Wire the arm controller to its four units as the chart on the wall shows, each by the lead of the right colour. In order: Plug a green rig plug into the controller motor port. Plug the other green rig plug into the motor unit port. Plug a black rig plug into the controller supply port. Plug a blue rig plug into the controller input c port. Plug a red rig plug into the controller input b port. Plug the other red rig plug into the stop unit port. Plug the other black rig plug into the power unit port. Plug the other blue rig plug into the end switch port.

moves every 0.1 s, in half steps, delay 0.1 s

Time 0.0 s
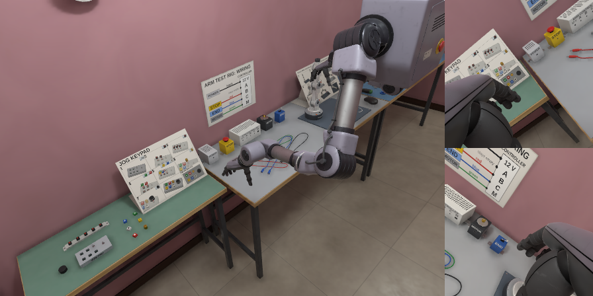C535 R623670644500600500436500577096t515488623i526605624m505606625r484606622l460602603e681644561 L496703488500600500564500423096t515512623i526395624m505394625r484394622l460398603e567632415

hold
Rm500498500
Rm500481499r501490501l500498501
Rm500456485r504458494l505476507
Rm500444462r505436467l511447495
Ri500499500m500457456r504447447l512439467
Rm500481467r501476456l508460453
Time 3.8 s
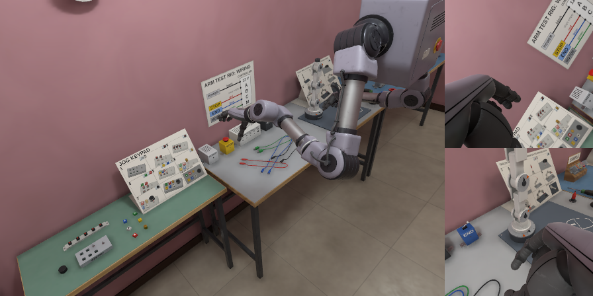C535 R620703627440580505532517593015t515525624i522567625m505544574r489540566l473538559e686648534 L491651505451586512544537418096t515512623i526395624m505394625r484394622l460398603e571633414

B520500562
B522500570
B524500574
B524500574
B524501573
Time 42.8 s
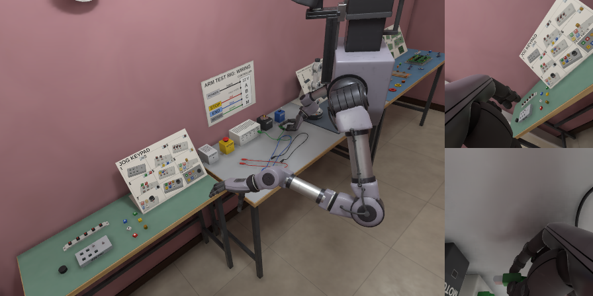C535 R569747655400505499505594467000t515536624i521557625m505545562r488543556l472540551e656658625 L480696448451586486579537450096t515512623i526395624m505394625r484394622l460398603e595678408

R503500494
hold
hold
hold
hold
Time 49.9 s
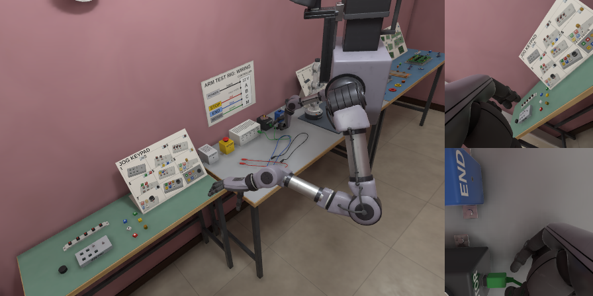C535 R558751664413550505550587504009t515529624i522563626m505543574r489540566l473538559e648671617 L480696449451586486579537450096t515512623i526395624m505394625r484394622l460398603e594678410

R499500499518500484500
R499500499512500489500
hold
hold
hold
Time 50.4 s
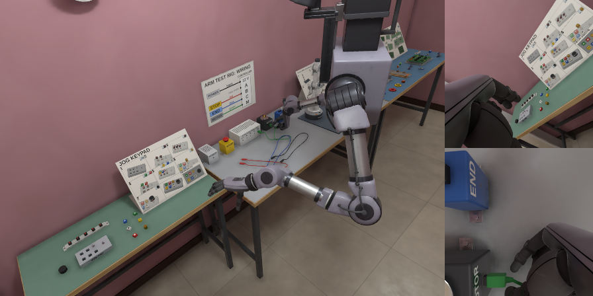C535 R558751664418556510557581512009t515529624i522563626m505543574r489540566l473538559e647675613 L480696449451586486579537450096t515512623i526395624m505394625r484394622l460398603e594678410

Rt500501500i500499500
Rt500505500i500495500
hold
Rt500504500i500495500
Rt500504500i500495500
Rt500504500i500495500
R500500500501500499500t500504500i500495500
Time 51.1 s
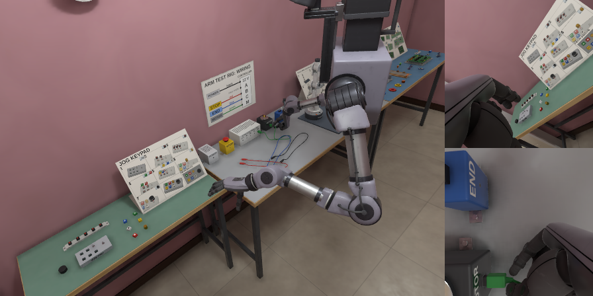C535 R558751664418556510557581512000t515535624i521557626m505543574r489540566l473538559e647675613 L480696449451586486579537450096t515512623i526395624m505394625r484394622l460398603e594678410

Rt500505500i500496500
Rt500505500i500500499
R500496503t500506499i500500499
R500494503t500507499
R497494506t501507500
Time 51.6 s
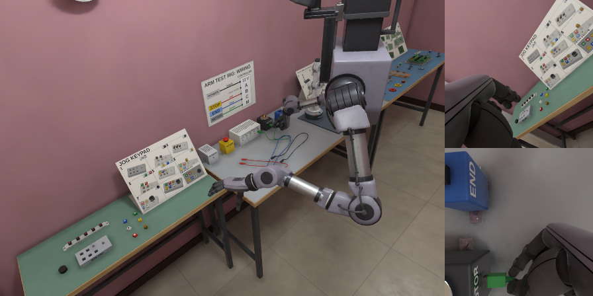C535 R558751664418556510557581513000t514538625i521556626m505543574r489540566l473538559e647675613 L480696449451586486579537450096t515512623i526395624m505394625r484394622l460398603e594678410

R494496505
R490496507t501507499
R488494508t502510497i499489497
R488494511t503517493i499481493m500500497r500500497l500500498
R485492513t504522490i498475489
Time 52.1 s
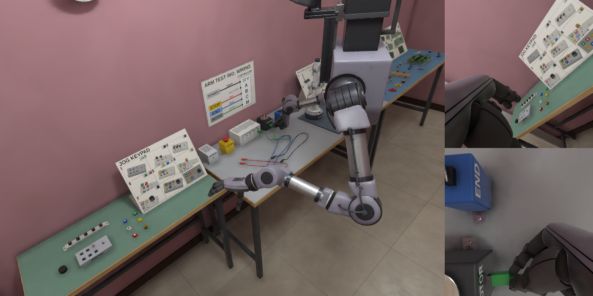C535 R557750665418557510558581512000t513544625i521558627m505543574r489540566l473538559e645675614 L480696449451586486579536450096t515512623i526395624m505394625r484394622l460398603e594678410

R482490513i498475489m500500497r500500497l500500497
R479490516m500500497r500500497
Rm500500497l500500498
Rm500500497r500500497l500500498
Rm500500497r500501497l500500498
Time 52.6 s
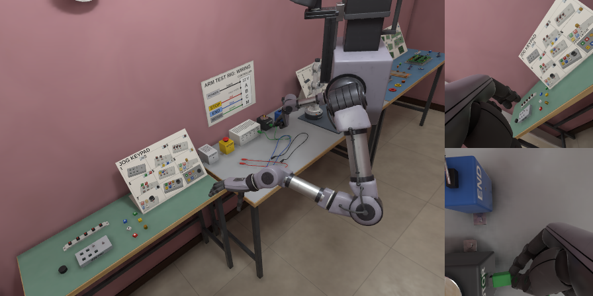C535 R557750666419558510559580511000t512546624i521558627m505543569r489540561l473538556e644675615 L480696449451586486579536450096t515512623i526395624m505394625r484394622l460398603e594678410

hold
Rm500500497r500501497l500501498
R480492508
R481492503
R481492503m500501498r500501499l500501498
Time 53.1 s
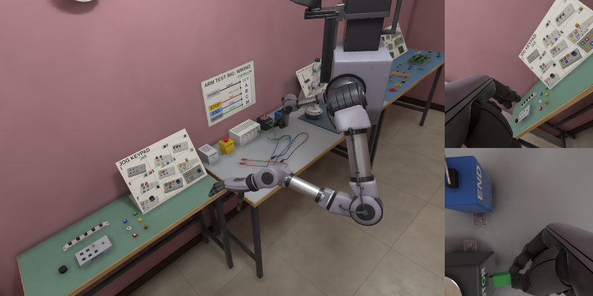C535 R557750666419558510559580511000t512546624i521558627m505543565r488541557l473538553e645675615 L480696449451586486579536450096t515512623i526395624m505394625r484394622l460398603e594678410

R480490505
R478490506
R477488507
R477488510
R475488512
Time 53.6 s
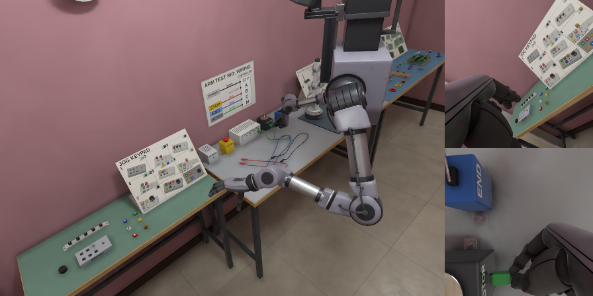C535 R557749665419558510559580511000t512546624i521558627m505544563r488542556l472539551e644675615 L480696449451586486579536450096t515512623i526395624m505394625r484394622l460398603e594678410

R475488514
hold
R475488512
R480490508
R480490508501498504500
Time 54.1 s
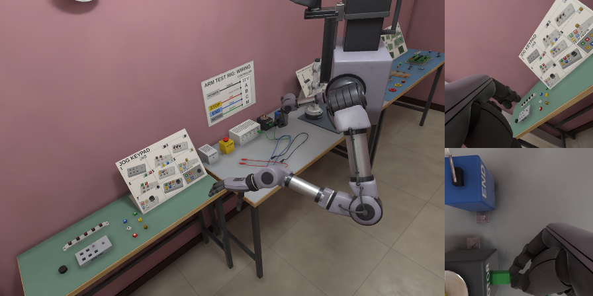C535 R556749666419558510559580511000t513546624i521558627m505544563r488542556l472539551e644675615 L480696449451586486579536450096t515512623i526395624m505394625r484394622l460398603e594678410

hold
hold
R490494504501500501500t504515494i498478491l500501500
R500498500t504514495i498479492
R501500499t503507497i499486494m500500502r500499502l500500502
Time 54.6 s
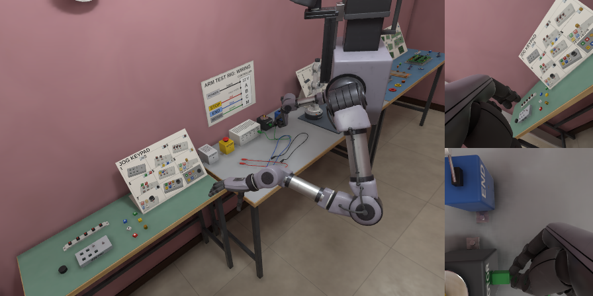C535 R556749666419558511559580510000t513546624i521558627m505544563r488542556l472540551e644674615 L480696449451586486579536450096t515512623i526395624m505394625r484394622l460398603e594678410

R499500499500498500500t502494500i500498498m500500506r500498506l500499504
Rt502485500i501506499r500497507l501498508
Rt502485500i501508500m500500506r500498507l501498506
R500498500t501487500i501507500m500500506r500500505
Rt500495500i501505500m500499505l500500502
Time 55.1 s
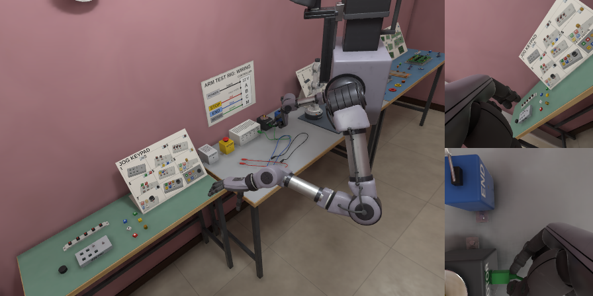C535 R556749666419558510559580511008t515531625i522563626m505544570r489539564l473538559e644674615 L480696449451586486579537450096t515512623i526395624m505394625r484394622l460398603e594678410

Ri500501500l500500501
R503498500
R513486505i500498500
R521474508i500499500
R527470503503492497500
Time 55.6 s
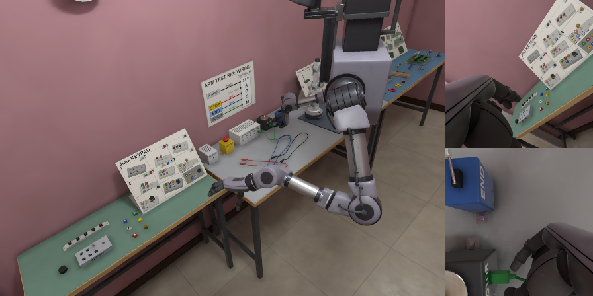C535 R558747666419558510559580511011t515528625i522565626m505543574r489540566l473538560e648671618 L480696449451586486579537450096t515512623i526395624m505394625r484394622l460398603e594678410

R527472491506484495500t500499500i500501500
R525478480510476491500
R522482474515468489500
R520484471515466489500t500499500i500501500
R521484470515466489500
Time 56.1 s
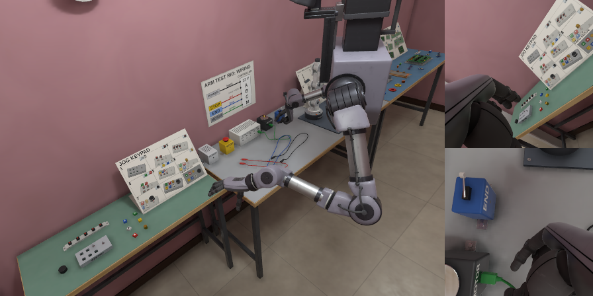C535 R564741663422563501561575527012t515527625i522566626m505543574r489540566l473538560e655664621 L480696449451586486579537450096t515512623i526395624m505394625r484394622l460398603e594678410

R520486474515472492500t500498500i500502500
R515488478513476494500t500499500i500501500
R511492482510482496500t500499500i500501500
R506494489506488497500
R503496494501494499500
